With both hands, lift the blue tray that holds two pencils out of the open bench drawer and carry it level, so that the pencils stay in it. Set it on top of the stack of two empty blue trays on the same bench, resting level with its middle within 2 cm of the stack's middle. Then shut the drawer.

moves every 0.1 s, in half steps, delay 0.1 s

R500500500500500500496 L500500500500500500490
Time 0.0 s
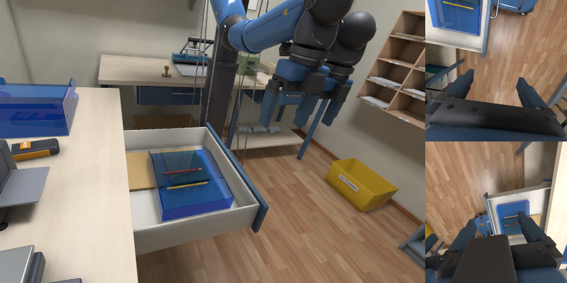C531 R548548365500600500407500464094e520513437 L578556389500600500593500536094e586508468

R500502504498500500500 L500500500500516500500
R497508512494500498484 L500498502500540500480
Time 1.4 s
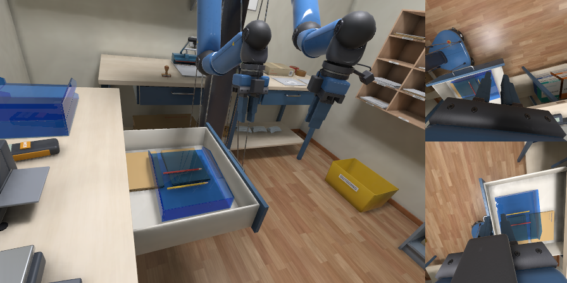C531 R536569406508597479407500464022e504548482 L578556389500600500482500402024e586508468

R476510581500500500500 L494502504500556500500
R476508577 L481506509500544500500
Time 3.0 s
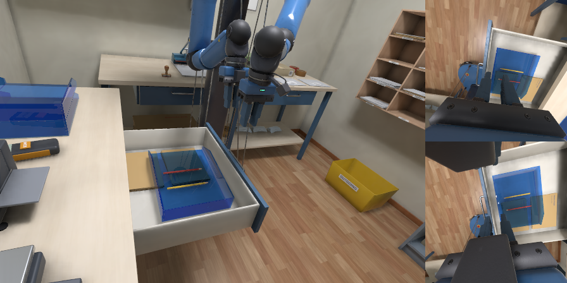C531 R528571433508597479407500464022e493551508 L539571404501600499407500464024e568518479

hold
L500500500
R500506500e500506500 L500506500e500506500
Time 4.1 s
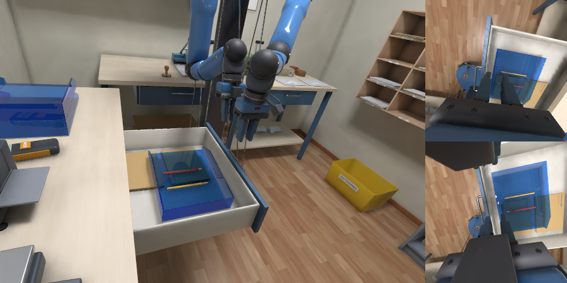C531 R528585433508597479407500464022e492564509 L539585404501600500407500464024e568530479

R500538500e500540500 L500540500e500540500
R500538500e500540500 L500538500e500540500
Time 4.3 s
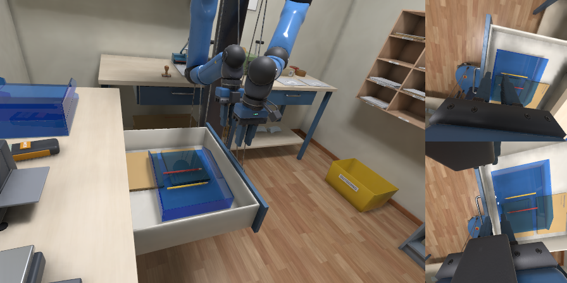C531 R528590433508597479407500464022e492568509 L539590404501600499407500464024e568535479

R500538500e500540500 L500538500e500540500
R500536500e500540498 L500536500e500540500
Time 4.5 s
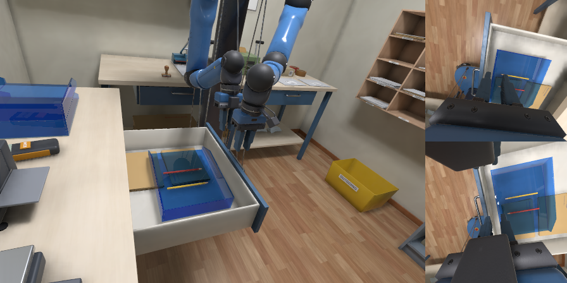C531 R528594433508597479407500464022e492573509 L539594404501600499407500464024e568539479

R500538500e500540500 L500538502e500540500
R500540500e500540500 L500540500e500540500
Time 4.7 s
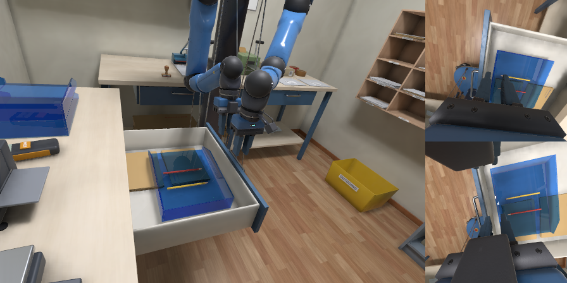C531 R528598433508597479407500464022e492577509 L539599404501600499407500464024e568544479

R500542502e500540500 L500542500e500540500
R500540502e500540500 L500538500e500540500
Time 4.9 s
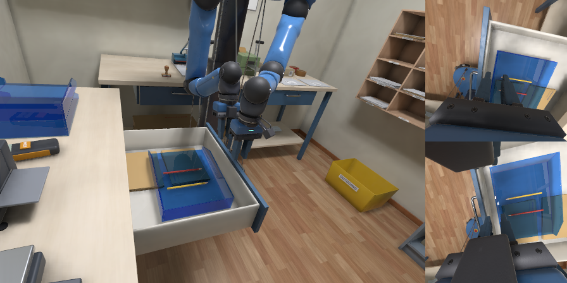C531 R528603432508597479407500464022e492582509 L539603404501600499407500464024e568548479

R500538500e500540498 L500538500e500540500
R500536500e500540498 L500538500e500540500
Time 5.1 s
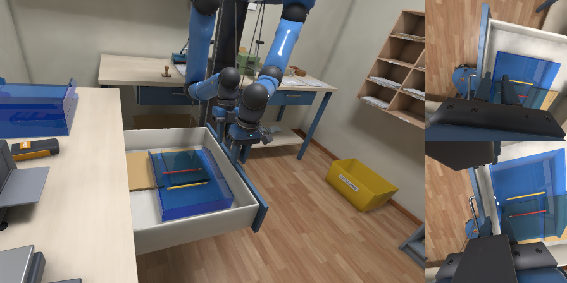C531 R528608433508597479407500464022e492586509 L539608404501600499407500464024e568553479

R500540500e500540500 L500540500e500540500
R500540500e500540500 L500540502e500540500
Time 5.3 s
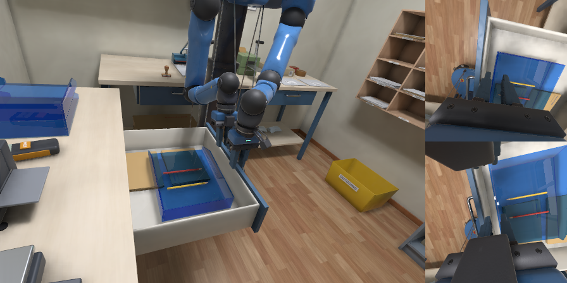C531 R528611433508597479407500464022e492591509 L539611404501600499407500464024e568557479

R500538500e500540500 L500538502e500540500
R500534500e502540498 L500534500e500540500
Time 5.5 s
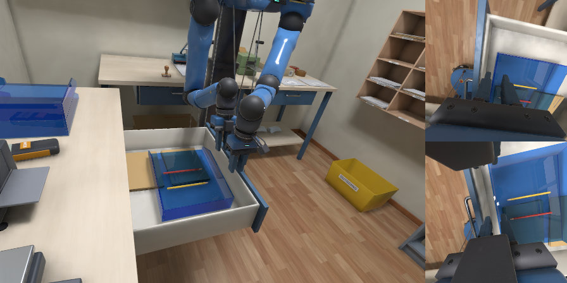C531 R528617433508597479407500464022e492595509 L539617404501600499407500464024e568562479

R500526500e502540494 L500526500e500540498
R500514500e502526494 L500514500e500526500
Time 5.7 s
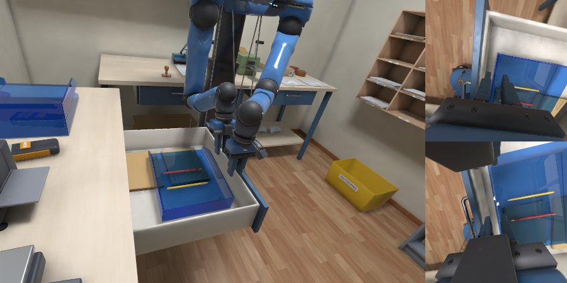C531 R528621433508597479407500464022e492600509 L539621404501600499407500464024e568566479

hold
hold
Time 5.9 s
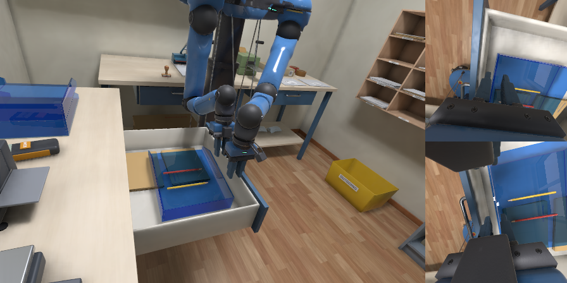C531 R528622432508597479407500464022e493603508 L539623404501600499407500464024e568570479

hold
R500502502
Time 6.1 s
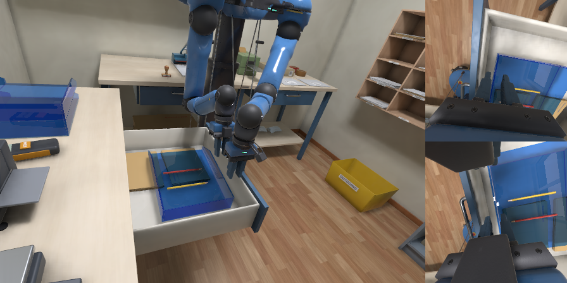C531 R528622432508597478407500464022e493603508 L539622404501600499407500464024e568569479

hold
R500504500 L500504500
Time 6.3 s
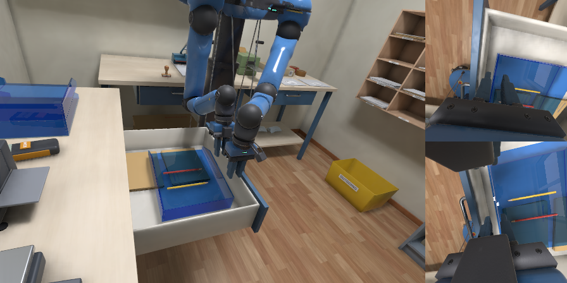C531 R528622433508597479407500464022e493603508 L539623404501600499407500464024e568569479

R500514500504500500500 L500510500
R500528500508500503500 L500520500
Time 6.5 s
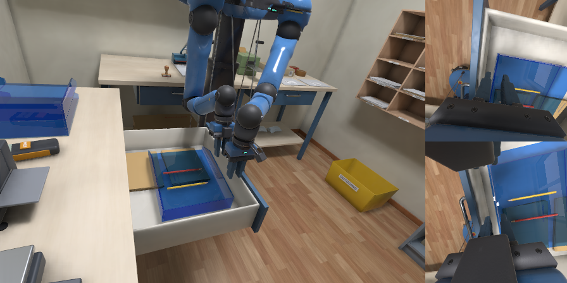C531 R528623433508597479407500464022e492603509 L539623404501600499407500464024e568569479

R500546500510500505500 L500536498
R500558500512500505500 L502546496
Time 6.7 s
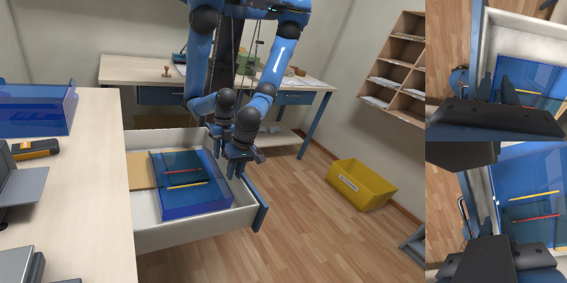C531 R528625433508598481407500464022e493603508 L539624404501600499407500464024e568569479

R500558502512500505500 L502550496
R500552502512500505500 L500548496
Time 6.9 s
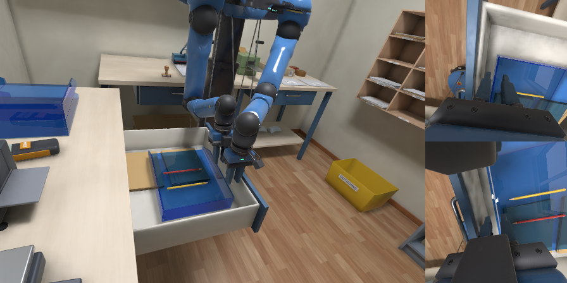C531 R528632433505599486407500464022e493603508 L539630404501600500407501464024e568569478

R500548502510500503500 L500542498
R498540502508500503500 L500538500
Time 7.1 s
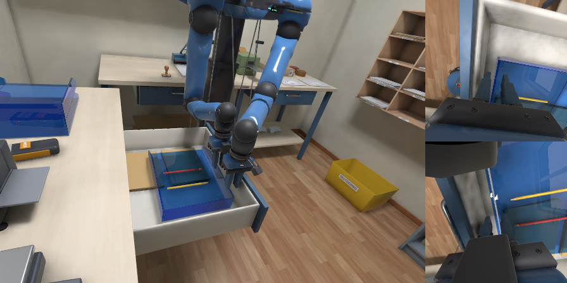C531 R528638433503600491407500464022e493603507 L539636403501600500407501464024e568568478

R498528502506500502500 L500536500
R500518502504500500500 L500530500
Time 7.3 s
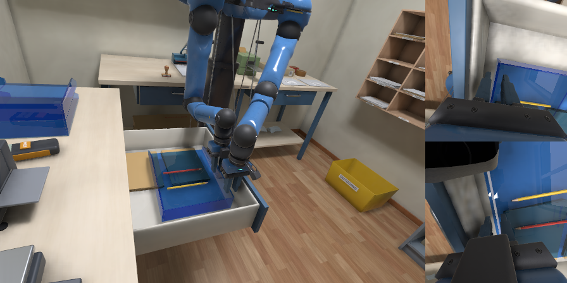C531 R528643433502600494407500464022e493603507 L540640403501600500407501464024e568567477

R500508502502500500500 L500520500
L500514500
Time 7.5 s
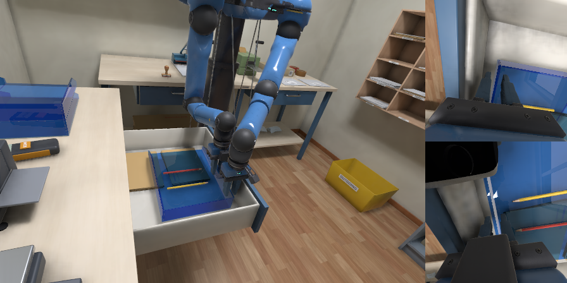C531 R528645433502600496407500464022e493603506 L540644403501600500407500464024e567565476

hold
hold
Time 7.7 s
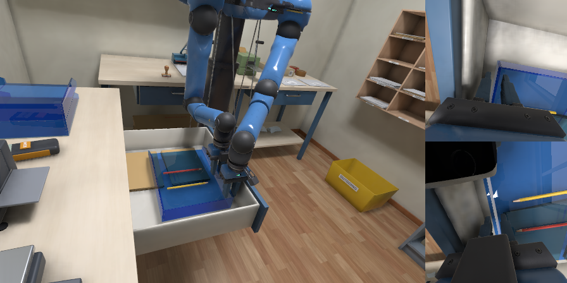C531 R528646433502600496407500464022e493603506 L540646403501600499407500464024e567564475

hold
R500500500500500500478 L500500500500500500476
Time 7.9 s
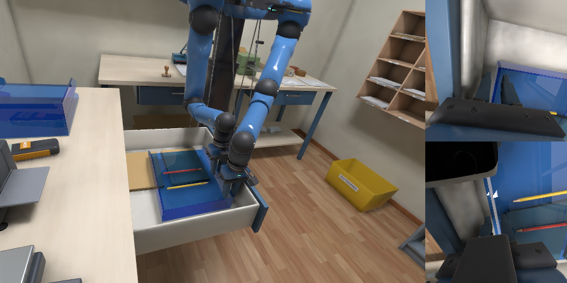C531 R528646433502600496407500464022e493603506 L540646403501600499407500464024e567564475

hold
hold
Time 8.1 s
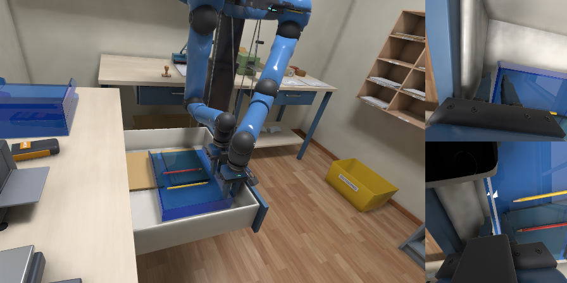C531 R528646433502600496407500464022e493603506 L540646403501600499407500464024e567564475

hold
hold
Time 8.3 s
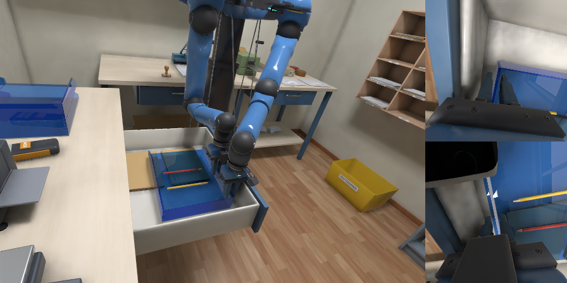C531 R528646433502600496407500464012e493603506 L540646403501600499407500464012e567564475

hold
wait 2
R500498500 L500498502
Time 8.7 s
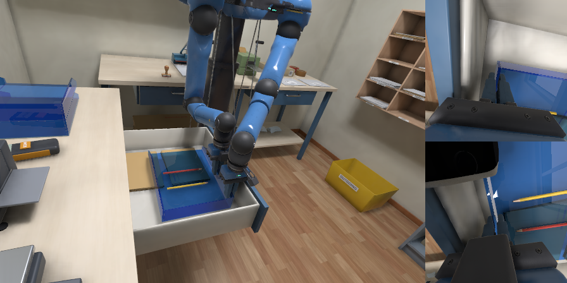C531 R528646433502600496407500464010e493603506 L539646403501600499407500464009e567564475

R500492500e500494498 L500492502e502498504
R500482500e500482498 L500482502e500486502
